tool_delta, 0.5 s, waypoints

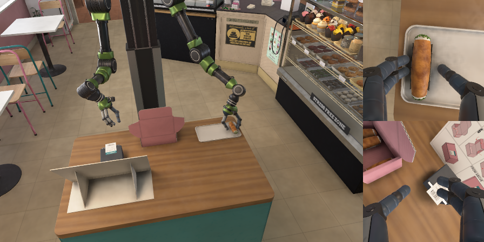R -419 930 1201, 45 76 -47, -36 -33 -88, 45, tips 0 -31 145, 12 31 147, -12 30 146. L 274 1096 1320, 14 94 -32, -98 8 -18, 48, tips 0 33 145, 12 -32 147, -12 -32 147. Base. Camera 1123, -3 62 79, 100 4 0

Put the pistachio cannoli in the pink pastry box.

R500500500500500500499t500500500i500500500m500501500 L500500500500500500489t500495500i500506500m500506500 B500500500
